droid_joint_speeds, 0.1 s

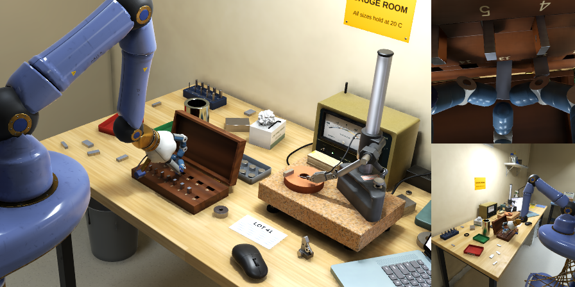R joints 7 53 12 130 4 -51 -65, 560 39 57, 74 6 -67, 34 82 45, 9, tips 0 -15 133, 13 8 133, -6 4 129. Torso joints 572. Base. Camera -467 -1067 942, 64 60 -48, 70 -71 3

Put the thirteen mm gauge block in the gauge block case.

[-0.11, -0.04, -0.04, 0.01, 0.15, 0.06, -0.08, 1.00, 0.000, 0.000, 0.000, 0.000, 0.000, 0.000, 0.000, 0.000, 0.000, 0.000, 0.000, 0.000, 0.00]
